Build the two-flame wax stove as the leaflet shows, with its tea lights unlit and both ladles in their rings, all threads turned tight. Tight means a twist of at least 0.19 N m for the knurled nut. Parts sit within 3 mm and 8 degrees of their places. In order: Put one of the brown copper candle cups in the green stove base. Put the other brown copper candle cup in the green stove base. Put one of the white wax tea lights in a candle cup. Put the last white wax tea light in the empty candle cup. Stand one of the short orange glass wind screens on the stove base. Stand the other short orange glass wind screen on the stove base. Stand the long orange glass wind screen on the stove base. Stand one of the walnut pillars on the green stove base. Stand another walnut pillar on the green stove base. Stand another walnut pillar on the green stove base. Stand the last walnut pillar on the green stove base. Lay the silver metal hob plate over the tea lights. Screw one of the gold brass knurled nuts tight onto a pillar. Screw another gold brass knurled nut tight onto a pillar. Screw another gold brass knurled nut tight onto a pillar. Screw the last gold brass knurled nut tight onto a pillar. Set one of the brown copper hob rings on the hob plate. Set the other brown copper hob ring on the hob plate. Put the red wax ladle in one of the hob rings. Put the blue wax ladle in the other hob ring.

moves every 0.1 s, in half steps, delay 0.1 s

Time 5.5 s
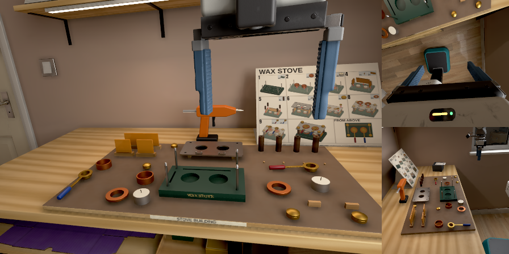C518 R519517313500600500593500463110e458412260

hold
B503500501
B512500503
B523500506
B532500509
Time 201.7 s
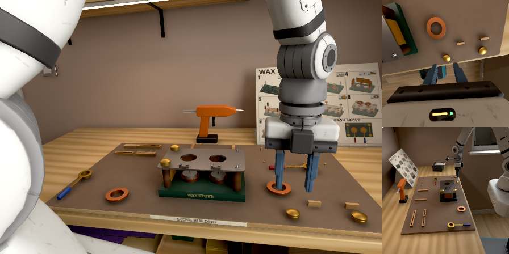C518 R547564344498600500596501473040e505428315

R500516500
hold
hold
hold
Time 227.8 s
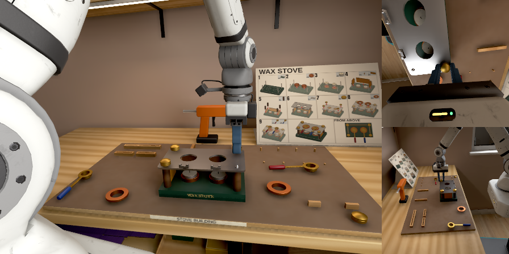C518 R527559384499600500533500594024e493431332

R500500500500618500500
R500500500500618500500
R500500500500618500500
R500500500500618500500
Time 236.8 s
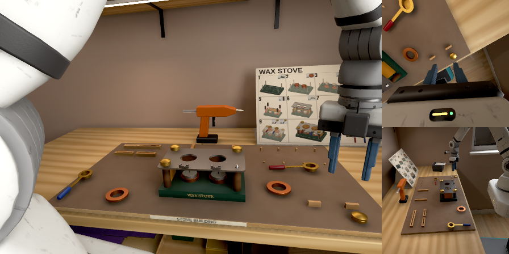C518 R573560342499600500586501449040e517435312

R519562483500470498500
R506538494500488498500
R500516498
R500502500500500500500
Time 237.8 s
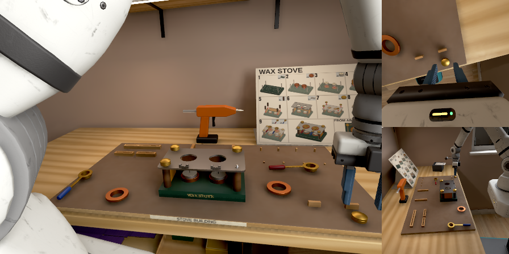C518 R576569340500600500592500462040e522439313

R500534500
R500540500
R500532500500500500460
R498520500
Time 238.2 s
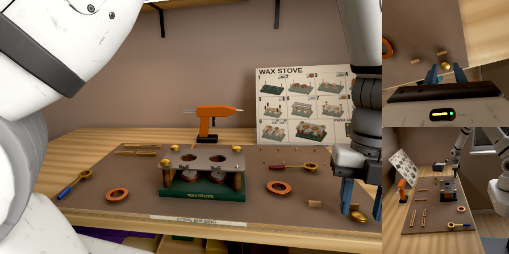C518 R576576340499600500592501462040e525443315

R500508500
hold
hold
hold
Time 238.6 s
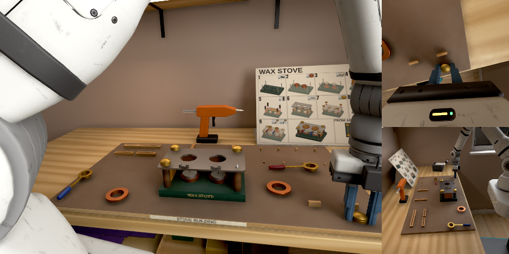C518 R576578340499600500592501462024e527444315

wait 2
R500478500
R496454500500494500500
R482428507500476500500
R467414514500456500500
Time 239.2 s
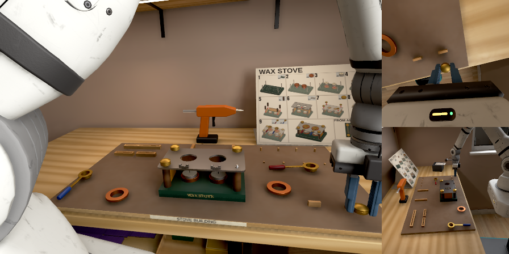C518 R575571340499600500594501465024e524441314

R453424521500436500500
R445446524500422500500
R442468526498416500500
R440478526498414502500
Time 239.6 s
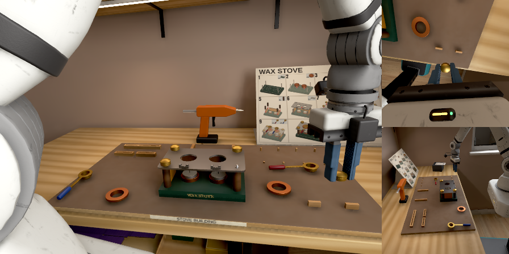C518 R563556345500600500597500524024e509429313

R440486526500414502500
R442492526502414502500
R440496526500414500500
R440498526500416500500
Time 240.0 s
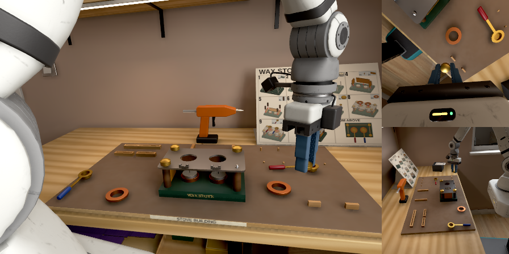C518 R550554351500600500563500578024e501426314

R440498526500416502500
R442500526500414502500
R442500526500414500500
R442500526502414500500
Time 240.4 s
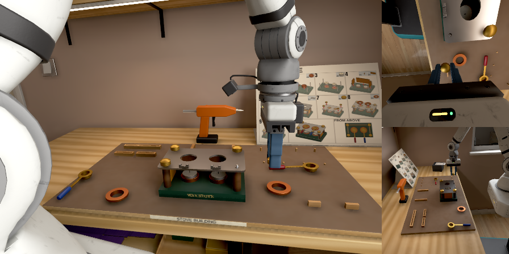C518 R538554356500600499511501599024e496424316

R440500526500416502500
R443502524500420502500
R455504519500436500500
R471504514502456500500
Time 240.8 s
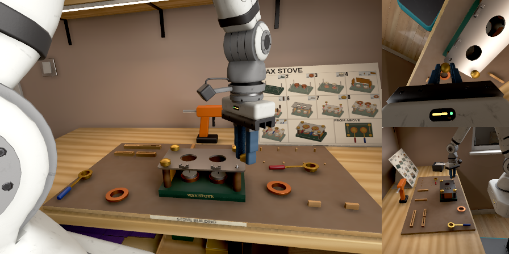C518 R526555361500600499452500587024e490423318

R484502507500478502500
R496500502500492502500
R500500500
hold
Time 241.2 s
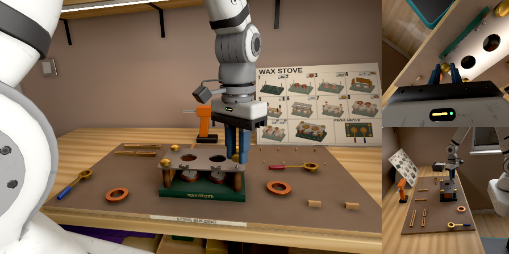C518 R523555363499600500439500579024e488422319

hold
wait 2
R498506500500502498500
R498512500500504498500
R498512500
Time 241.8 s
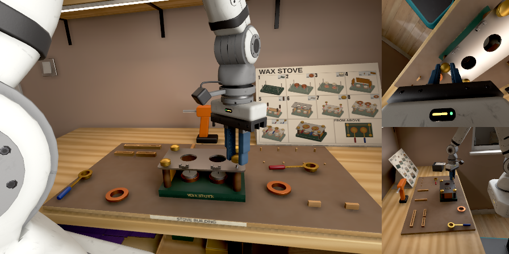C518 R523556362500600500440500580024e488423319

R500508498
R500506498
R500506500500508500500
R500506500500548500500
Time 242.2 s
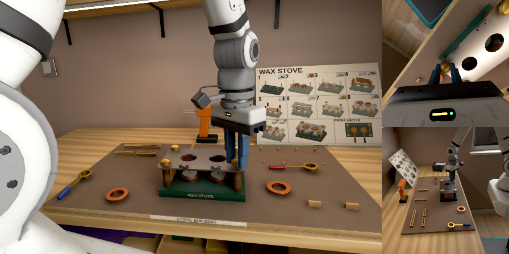C518 R523558363500600500441500581024e489423320

R498504500500592500500
R498502500500614500500
R498502500500618500500
R498502500502618500500
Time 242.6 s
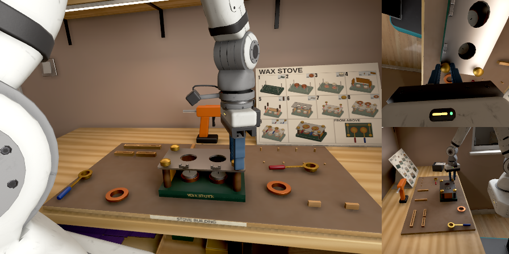C518 R523558363500600500504500600024e489424320

R498502500502618500500
R498502500500620500500
R498502500500620502500
R498502500500618500500
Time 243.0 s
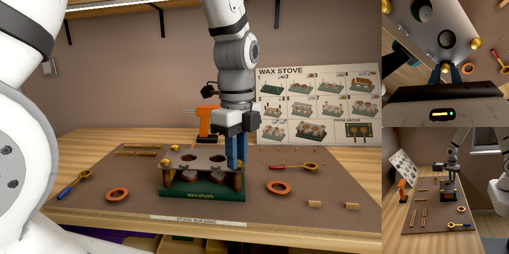C518 R523558363500600500586500550024e489424320

R498502500500618500500
R498502500500618500500
R498502500502618500500
R498502500502618500500
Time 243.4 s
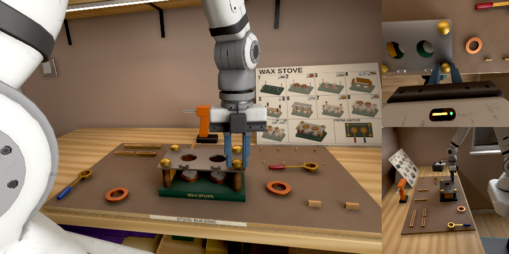C518 R523558363500600500594500465024e490424321

R498502500500618500500
R498502498500618502500
R498502498500620502500
R498502498500620500500
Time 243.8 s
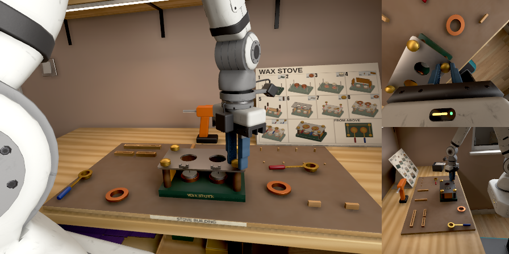C518 R523558363500600500532500405024e490424320

R498502498500618500500
R498502498500618500500
R498502498500618500500
R498502500500618500500
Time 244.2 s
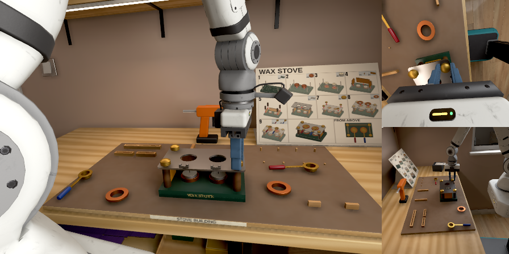C518 R523558363500600500447500415024e490424320

R498502500500620500500
R498502500502620500500
R498502500502618500500
R498502500500618500500
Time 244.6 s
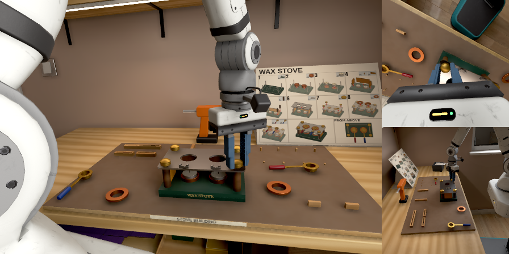C518 R523558362500600500403500477024e490424320

R498502500500610500500
R498502500500570500500
R498502500500526500500
hold
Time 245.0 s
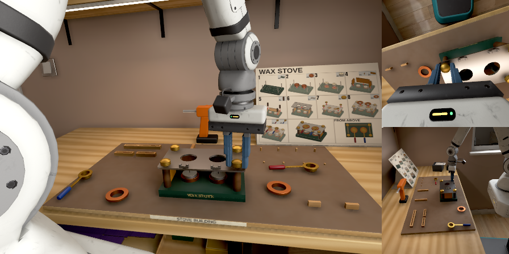C518 R523558362500600500408500539024e490424320

hold
R498502500500500500510
R498502500500500500507
hold
R500502500
R502500500500492500500
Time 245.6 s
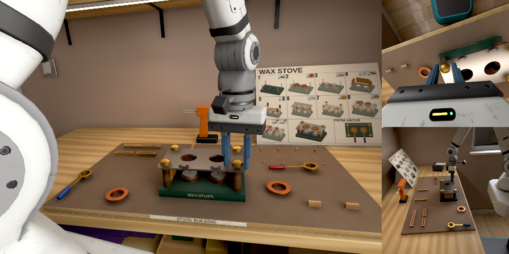C518 R523559362500600500408500540034e490424320

R500498500500450500500
R500496500500406500500
R500496500500388500500
R500498500500384500500
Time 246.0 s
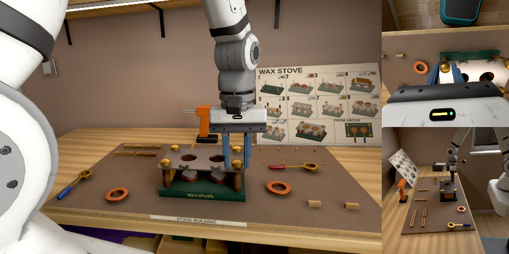C518 R523558362500600500400500504031e490424320

R500500500500382500500
R500500500500382500500
R500500500500382500500
R500500500500382500500
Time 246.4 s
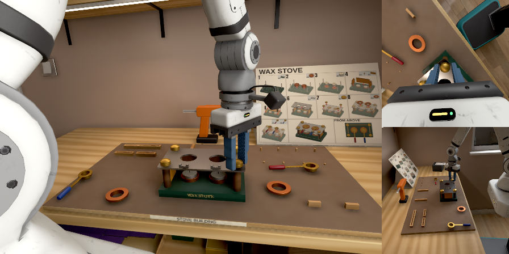C518 R523558363500600500442500419031e490424320

R500500500500384500500
R500500500500384500500
R500500500500382500500
R500500500500382500500
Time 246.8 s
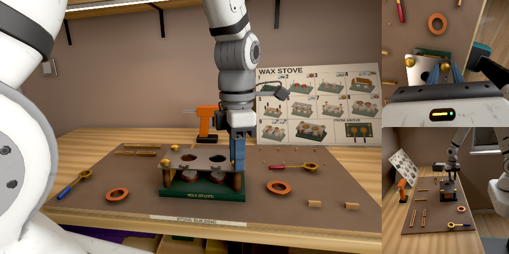C518 R523558363500600500515500401031e490424320

R500500500500382500500
R500500500498382500500
R500500500498384500500
R500500500500384500500
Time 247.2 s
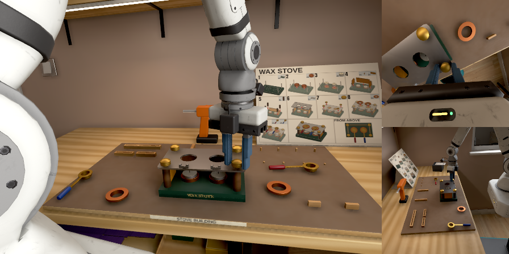C518 R523558363500600500591500460031e490424321

R500498498500382500500
R500498498500382500500
R500500500500382500500
R500500500500384500500
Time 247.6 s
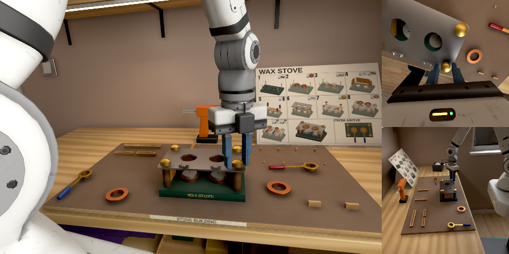C518 R523558362500600500594500535031e490424320

R500500500500384500500
R500500500500382500500
R500500500500382500500
R500500500500382500500
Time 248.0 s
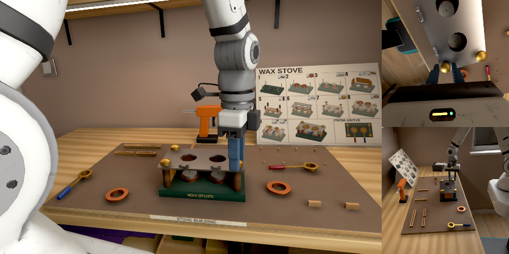C518 R523558362500600500532500595031e490424320

R500500500500382500500
R500500500500392500469
R500500500500432500500
hold
